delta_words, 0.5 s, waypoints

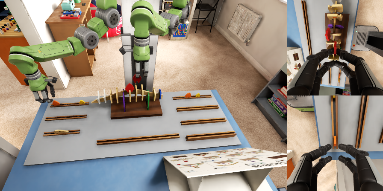R -486 616 532, 0 100 0, 11 0 -99, 17, tips 18 -17 147, 18 17 147, -18 16 147, -18 -17 147. L 3 453 550, 1 100 -9, -13 9 99, 0, tips 18 7 146, 18 -8 147, -18 -4 146, -18 5 145. Base. Camera 698, 3 74 68, 100 -4 0

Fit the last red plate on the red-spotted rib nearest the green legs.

R right 0 tipaway 0 open 1t500500500i500500500m500500499r500500500 L left 6 down 11 away 3 tipaway 0t501474484i502538473m500536473r500465475 B500500500
